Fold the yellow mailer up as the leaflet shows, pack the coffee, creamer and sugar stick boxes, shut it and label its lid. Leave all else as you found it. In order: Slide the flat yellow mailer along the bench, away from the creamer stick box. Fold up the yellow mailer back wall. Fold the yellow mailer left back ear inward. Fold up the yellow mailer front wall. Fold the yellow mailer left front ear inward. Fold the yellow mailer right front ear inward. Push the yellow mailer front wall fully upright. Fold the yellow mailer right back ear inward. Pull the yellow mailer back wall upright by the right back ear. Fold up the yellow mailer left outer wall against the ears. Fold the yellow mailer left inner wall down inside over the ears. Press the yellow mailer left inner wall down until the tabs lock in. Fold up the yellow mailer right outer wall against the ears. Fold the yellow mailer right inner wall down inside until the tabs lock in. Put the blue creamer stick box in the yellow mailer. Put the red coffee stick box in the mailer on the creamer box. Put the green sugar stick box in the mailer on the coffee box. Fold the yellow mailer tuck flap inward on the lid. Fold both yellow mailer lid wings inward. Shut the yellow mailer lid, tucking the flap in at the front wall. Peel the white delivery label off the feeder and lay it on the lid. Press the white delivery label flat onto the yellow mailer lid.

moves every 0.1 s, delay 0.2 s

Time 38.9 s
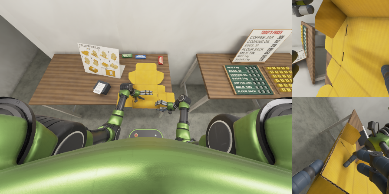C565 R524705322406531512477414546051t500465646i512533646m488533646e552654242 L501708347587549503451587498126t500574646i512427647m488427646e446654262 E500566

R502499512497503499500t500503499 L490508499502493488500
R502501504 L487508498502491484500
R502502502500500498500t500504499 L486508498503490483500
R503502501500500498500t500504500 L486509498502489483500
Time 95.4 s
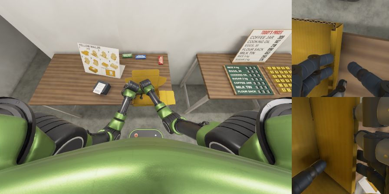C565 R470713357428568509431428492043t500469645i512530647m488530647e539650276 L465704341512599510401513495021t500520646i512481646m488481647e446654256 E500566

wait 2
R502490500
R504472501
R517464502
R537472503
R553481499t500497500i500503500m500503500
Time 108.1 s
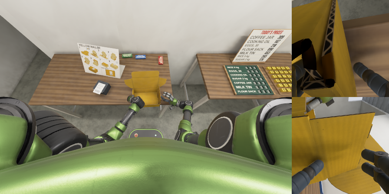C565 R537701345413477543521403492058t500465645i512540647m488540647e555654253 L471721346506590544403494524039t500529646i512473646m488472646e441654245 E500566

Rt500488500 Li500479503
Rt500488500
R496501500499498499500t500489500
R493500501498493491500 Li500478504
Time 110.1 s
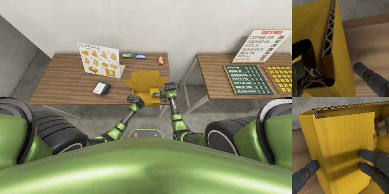C565 R525708345448584512415448497063t500458646i512540647m488538647e553654254 L471721346506590544403494525039t500529646i512472646m488472646e441654245 E500566

R500514501501500489500
R501514500500500492500
R501512500500501494500 Li500475503
R501510500500501494500i500499500
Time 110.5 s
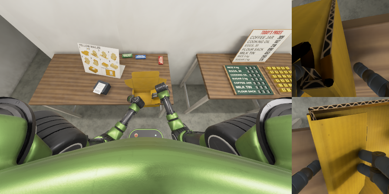C565 R524713346467594513405468497054t500463645i512535646m488533646e552654256 L471721346506590544403494524040t500529646i512472646m488472646e441654246 E500566

R502509500501500494500t500506500i500496500m500497500
R502508500501500493500t500507500m500496500
R503506501501500493500t500507500i500495500m500495500
R503505501500500493500t500508499i500494499m500495499
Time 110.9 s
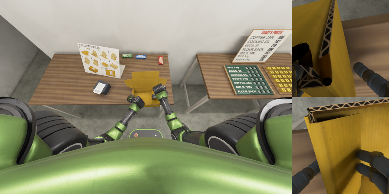C565 R525717345474596513403474497050t500465645i512533646m488532646e552654257 L471721346506590544403494525040t500529646i512472647m488472646e441654245 E500566

R503505501500500492500t500508498i500493499m500494499
R503505500501500492500t500509498i500492499m500493499
R503504500501499492500t500508499i500492499m500493499 Li500475502
R503504500501499493500t500509499i500493499m500493499
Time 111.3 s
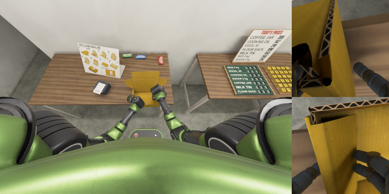C565 R526719346483598513402483497039t500471644i512528646m488527645e551654258 L471721346506590544403494524040t500529646i512472647m488472646e441654245 E500566

R503503500t500509499i500492499m500493499
R504502500t500509498i500492498m500492498
R504502500t500510498i500492499m500492499
R504502500t500511497i500492498m500492498 Li500475503
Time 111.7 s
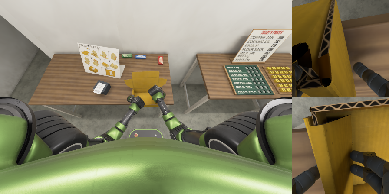C565 R527720345491599514400491495028t500477644i512522645m488521645e550654259 L471721346506590544403494525040t500529646i512472646m488472646e441654245 E500566

R504501500500500502500t500511497i500491498m500492498
R505500500500500507500t500511497i500490497m500490497
R505499500500500512500t500511497i500489497m500489497
R505498500500501515500t500511497i500487496m500487496
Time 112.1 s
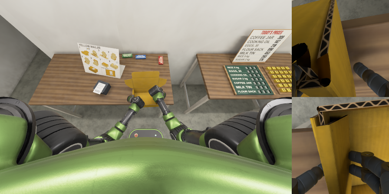C565 R528720346491599514401491495021t500481643i512520645m488519645e551654258 L471721346506590544403494525040t500529646i512472646m488472646e441654245 E500566

R505497501499501517500t500512496i500486495m500486495
R504496501499500518500t500512496i500485495m500484494
R504495501500500517500t500513496i500485495m500483494
R503496501500500512500t500514496i500485495m500483494
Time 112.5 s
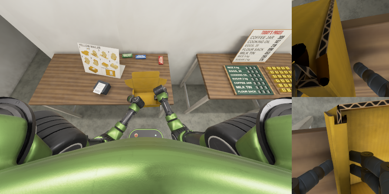C565 R529720345475596514403476496019t500483643i512519646m488519646e552654255 L471721346506590543403495525040t500529646i512472646m488472646e441654245 E500566

Rt500515495i500486495m500484494
R500498500t500516494i500486494m500484493
Rt500516494i500487495m500484493
Rt500517493i500488495m500484493
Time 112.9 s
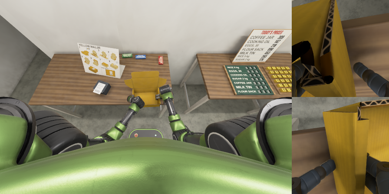C565 R530719346461591513408461496010t500486643i512513645m488514645e553654254 L471721346506590543403495525040t500529646i512472646m488472646e441654245 E500566

Rt500518493
Rt500519492i500489496m500485494
Rt500519491i500489495m500484493
Rt500520491i500488495m500483492
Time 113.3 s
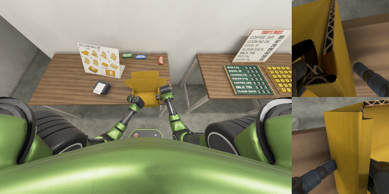C565 R530719345461591513408461496005t500487643i512509644m488510644e553654254 L471721346506590543403494525040t500529646i512472646m488472646e441654245 E500566

Rt500521490i500487494m500483491
R498500500501500496500
R496501500501500488500t500522489i500486493m500482490
R495502500501500480500
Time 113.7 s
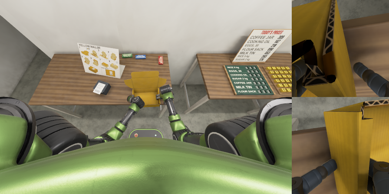C565 R530719345461591513408461496005t500487643i512509644m488510645e553654254 L471721346506590543403494525040t500529646i512472646m488472646e441654245 E500566

R494502500501500475500
R494501500501500478500 L500497499500498501500
L500475500500496501500
Rt500523488i500488495m500485493 L500453501500496501500i500478502
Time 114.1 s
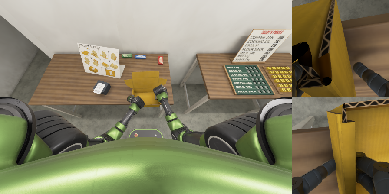C565 R529720345483597514402483495004t500487643i512507643m488508643e552654256 L471721345506590543403494524040t500529646i512472647m488472646e441654245 E500566

Rt500521490i500490496m500486494 L500436502i500506499
R500501498501500496500t500515493i500495498m500491496 L497442499500500497500i500520498
R499502498501500491500 L492459498501502489500i500521497
R498504499501500486500i500494498 L487474497501504483500
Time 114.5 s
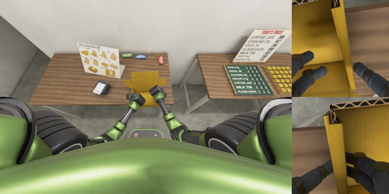C566 R529720345490598514401491495004t500487643i512508644m488508643e551654257 L471706345504590543402494521049t500529646i512454649m488472646e441654244 E500566

R498505499500500483500t500517492i500491497m500488495 L484482498501504479500i500506499
R497507499500500482500t500520490i500489496m500486494 L487486498501504482500
R498508499501501482500t500523488i500487495m500484493 L492492499501502488500
R498508499501500485500m500485494 L498496499501501495500
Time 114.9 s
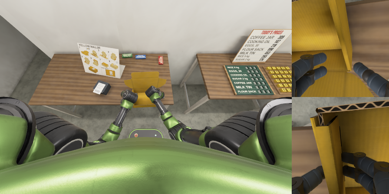C565 R529720346506599515400507495004t500487643i512508643m488508643e549654260 L467696345523587543404513525040t500529646i512471647m488472646e439654238 E500566

Ri500489495m500486494
Rt500524487i500489496m500487495
Rt500525486i500487494
hold
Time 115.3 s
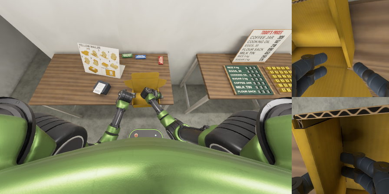C565 R528721346521596517403522496003t500486644i512507642m488506642e545653265 L466695345530585544406519527040t500529646i512472647m488472646e439653235 E500566

hold
hold
L500500501
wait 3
R501504502499500502500
R502502506499501504500
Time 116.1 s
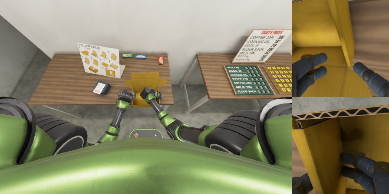C565 R528721346521596517403522496003t500486644i512507642m488506642e545653265 L466695345530585544406519527040t500529646i512472647m488472646e439653235 E500566

R502502514
R501502521
R501502525500501500500
R500502526500502500500 L500500500
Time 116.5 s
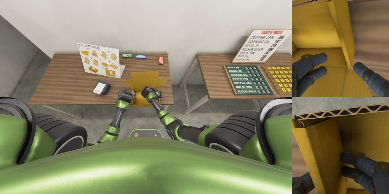C565 R529720348518597516402519496003t500486644i512507642m488506642e545653266 L466695345530585544406519527040t500529646i512472647m488472646e439653235 E500566

R500502526
R500502525500502500500
R501502520
R501502515t500519490i500491496m500490496
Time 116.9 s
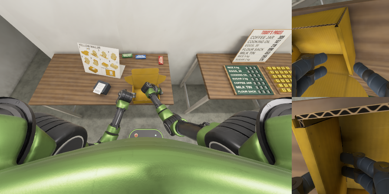C565 R528720357518597516402519498003t500486644i512507642m488507642e541650273 L466695345530585544406519527040t500529646i512472647m488472646e439653235 E500566

R501502508500501500500t500507497i500497499m500496499
Rt500499500i500501500m500501500
Rt500498500i500502500m500502500
Rt500497500i500503500m500503500
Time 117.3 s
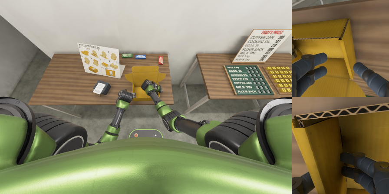C565 R528720362519597516402519499004t500485644i512507643m488507642e539648278 L466695345530585544406519527040t500529646i512472647m488472646e439653235 E500566

Rt500497500i500504501m500504501
Rt500494501i500510503m500510503
Rt500496501i500510503m500513504
Rt500497501i500509503m500510503
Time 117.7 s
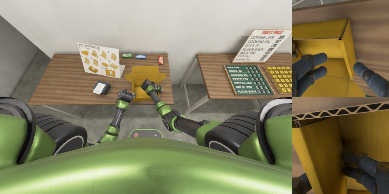C566 R528721362519597515402519499012t500482644i512511643m488511643e539648279 L466695345530585544406519527040t500529646i512472647m488472646e439653234 E500566

Rt500498501
Ri500503501
hold
R501496499500500501500 L499499497t500504500i500497500m500496500
R501478499500500508500 L492496488499497502500t500512500i500488500m500488500
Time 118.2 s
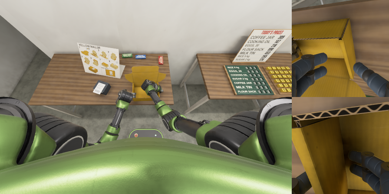C565 R528721362519597515402519499026t500478645i512521646m488522646e539648279 L466695345530585544406519527040t500529646i512472647m488472646e439653235 E500566

R502457499500500514500 L483493476497494505500t500518500i500482500m500482500
R503442499500500517500 L477490467496492507500
R506438497500500516500t500496500i500505500m500504500 L474489464495492508500
R517448487503500510500t500487500i500513500m500513500 L474489464495492507500
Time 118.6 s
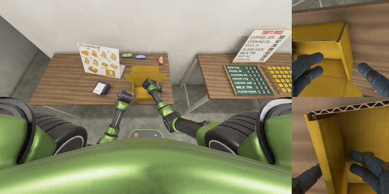C566 R528715362511598515401512499027t500477646i512521646m488522646e541650276 L464694342527586543404518524059t500539646i512462647m488463647e438653232 E500566

R530461475507500505500t500479500i500521500m500521500 L474489465495491507500
R540471466510500500500t500479500i500521500m500521500 L474490465495491507500
R545475461511500499500 L474489464495491508500
R546476460511500498500 L474489464495492508500
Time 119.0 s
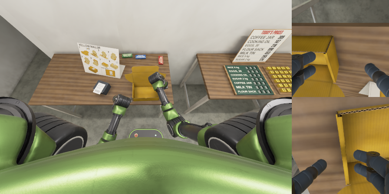C565 R533696359497598518400497499048t500466646i512532647m488532646e547652268 L454690330515590540401511513076t500547646i512454647m488454646e435651224 E500566

R544477462511501498500m500503500 L475490467495492507500
R531484474 L482493477496494505500
hold
R505498496501500499500 L497499496
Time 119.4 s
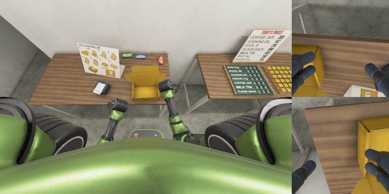C565 R548688346498595531400498499076t500453646i512546647m488546646e554654248 L445687318503593536400502503076t500547646i512454647m488454646e432648217 E500566

hold
R500500500
hold
hold
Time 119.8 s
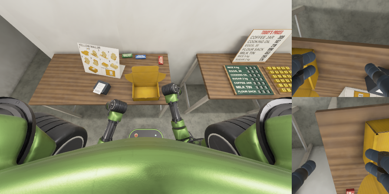C565 R552686343499594534400499499077t500452646i512546647m488546646e556654243 L442686315500594534400500500076t500547646i512454647m488454646e432647216 E500566

hold
R501500499
L500499499
hold
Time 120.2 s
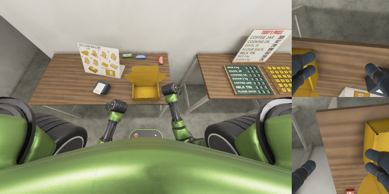C565 R552686343499594534400500499077t500452646i512546647m488546646e556654243 L442686315500594534400500500076t500547646i512454647m488454646e432647216 E500566

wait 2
B500501498
B501503492
L500500499 B502507483
B503511474
B504514466
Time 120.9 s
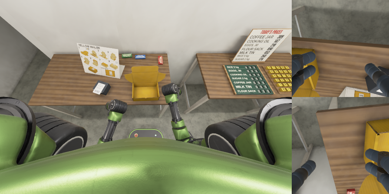C565 R552686343499594534400500499077t500452646i512546647m488546646e556654243 L442686315500594534400500500076t500547646i512454647m488454646e432647216 E500566

R498499499 B505517458
B506520450
B507523443
B507525436
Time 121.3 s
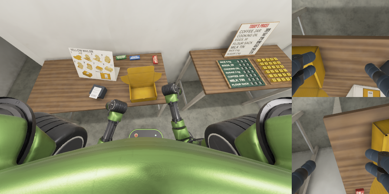C565 R552686343499594534400500499077t500452646i512546647m488546646e556654243 L442686315500594534400500500076t500547646i512454647m488454646e432647216 E500566

B508527431
B509529427
B510531423
B510532420
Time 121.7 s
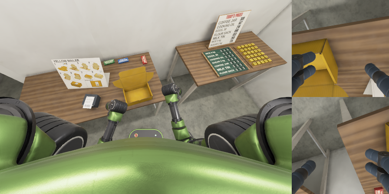C565 R552686343499594534400500499077t500452646i512546647m488546646e556654243 L442686315500594534400500500076t500547646i512454647m488454646e432647216 E500566

B511532419
B511532418
B511532418
B510532419
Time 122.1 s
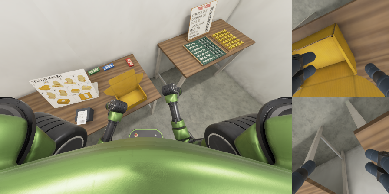C565 R552686343499594534400500499077t500452646i512546647m488546646e556654243 L443686315500594534400500500076t500547646i512454647m488454646e432647216 E500566

B510531422
B509530425
B509528429
B508526433
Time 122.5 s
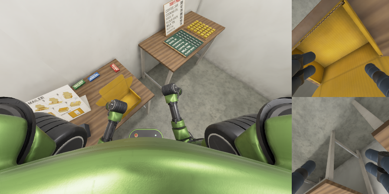C565 R552686343499594534400500499077t500452646i512546647m488546646e556654243 L443686315500594534400500500076t500547646i512454647m488454646e432647216 E500566

B508524439
B506522446
B505519454
B504515462
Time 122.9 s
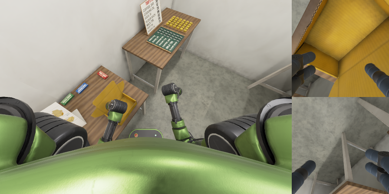C565 R553686343499594534400500499077t500452646i512546647m488546646e556654243 L443686315500594534400500500076t500547646i512454647m488454646e432647216 E500566

B504512470
B503509478
B501505487
hold
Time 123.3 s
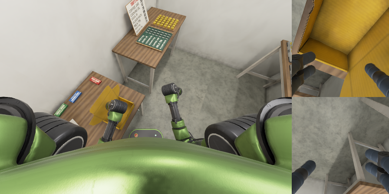C565 R553686343499594534400500499077t500452646i512546647m488546646e556654243 L443686315500594534400500500076t500547646i512454647m488454646e432647216 E500566

hold
L516492513500510495500t500502500i500498500m500498500
L530485528500520491500t500504500i500496500m500496500
L538476542502528489500
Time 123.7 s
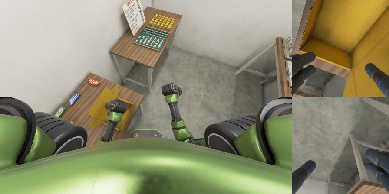C565 R552686343499594534400500499077t500452646i512546647m488546646e556654243 L443686315500594534400500500076t500547646i512454647m488454646e432647216 E500566

L537472546503529490500
L529467548505528493500
L520463548506525497500
L506460548507520502500
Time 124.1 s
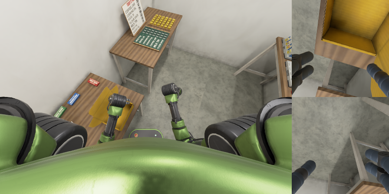C565 R552686343499594534400500499077t500452646i512546647m488546646e556654243 L454680327519593532404511527083t500551646i512450647m488450647e436651225 E500566

L493459549507514506500
L481460548507508507500
L473461546507504507500
L464465540506499506500
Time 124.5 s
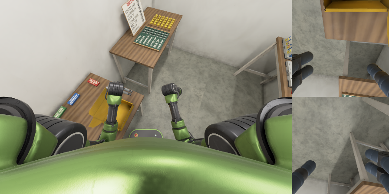C565 R552686343499594534400500499077t500452646i512546647m488546646e556654243 L458667344528591532414508551084t500551646i512450647m488450646e442654242 E500566

L457471532506495505500
L448480522504491504500
L440488512503487503500
L435495502501485503500
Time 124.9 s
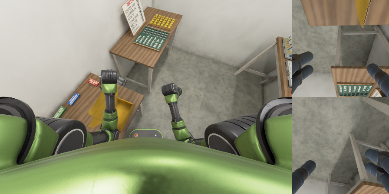C566 R552686343499594534400500499077t500452646i512546647m488546646e556654242 L446654358521590538415498552084t500551646i512450647m488450646e444654257 E500566

L434499495501485502500
L434502489500485502500
L435504485499485502500
L436504481499484503500
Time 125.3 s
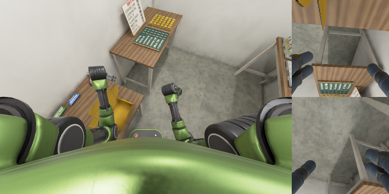C565 R552686343499594534400500499077t500452646i512546647m488546646e556654242 L425652361513590543408495538084t500551646i512450647m488450646e442654261 E500566

L437504478499484503500
L439504474499485503500
L440504471498485502500
L441504468498485502500
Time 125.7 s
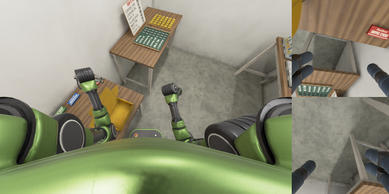C565 R552686343499594534400500499077t500452646i512546647m488546646e556654242 L402653356503590543403493521084t500551646i512450647m488450646e440654261 E500566

L441503466498485502500
L442502465499485503500
L443501465499486503500
L443500465499487504500
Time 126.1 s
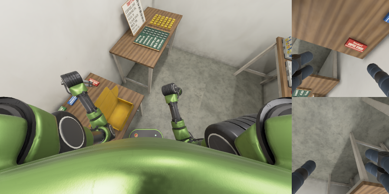C565 R552686343499594534400500499077t500452646i512546647m488546646e556654242 L381655345494591541400491504084t500551646i512450647m488450646e438654259 E500566

L443499466499489504500
L441497468500491506500
L439496472501493507500
L438496476501496508500
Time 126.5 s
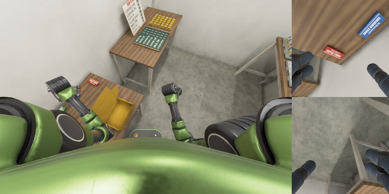C565 R552686343499594534400500499077t500452646i512546647m488546646e556654242 L361655334485591538401488489084t500551646i512450647m488450646e435653259 E500566

L437499480500498508500
L438506485499501506500
L442516489497503503500
L452531492495505497500
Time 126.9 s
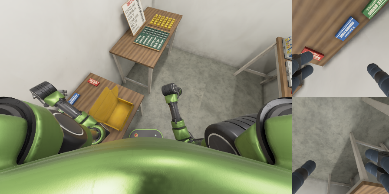C565 R552686343499594534400500499077t500452646i512546647m488546646e556654242 L340654325475589538403480483084t500551646i512450647m488450646e429652261 E500566

L463544494493507491500
L477555494491508486500
L488561493490509483500
L496564494491510482500
